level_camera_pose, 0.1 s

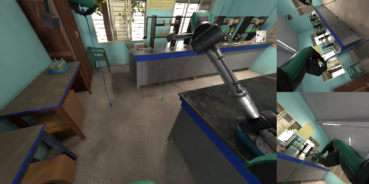R 249 53 522, 28 46 84, 9 -88 46, 0, tips 15 36 124, 17 57 125, 7 45 63, -11 43 56, -22 42 51. L -207 -13 466, -44 34 83, -88 0 -47, 1, tips 15 -35 124, 16 -58 125, 7 -45 64, -10 -42 57, -22 -42 52. Base. Head -8 38. Camera 558, 0 63 77, 100 0 0
R562513380528546584509412546000t500500500i500500500m500500500r500500500l500500500 L448497366456534583412500453001t500500500i500500500m500500500r500500500l500500500 B500500500 E500500

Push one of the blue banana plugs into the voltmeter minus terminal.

Rt503515495i501485495l501499501 L449497366456534583412500453000t501493498i501507498m500500499l501500500 B503500500
